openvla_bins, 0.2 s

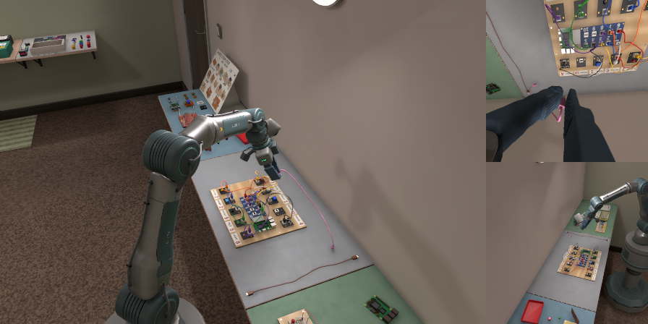R 119 45 1314, 38 72 59, 3 -64 76, 9. Base. Camera 1063, -3 -81 -58

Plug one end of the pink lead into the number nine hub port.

107 142 155 127 112 112 19 128 128 128
